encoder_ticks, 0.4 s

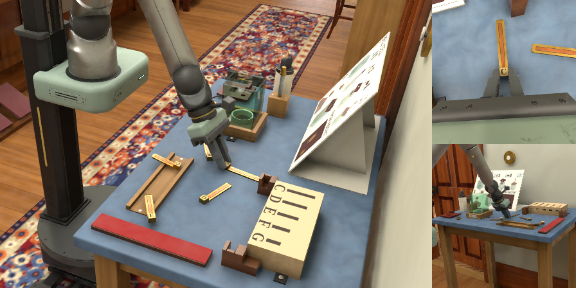R joints 43 36 20 118 34 -1 -55, 549 -218 816, 50 -7 -86, -15 -99 -1, 15. Torso joints 468. Camera 829 -1149 1493, -26 80 -54, 93 35 7
2540,2457,2270,3390,2435,2039,1417,15,468

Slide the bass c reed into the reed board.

2513,2418,2235,3388,2441,2081,1429,0,468
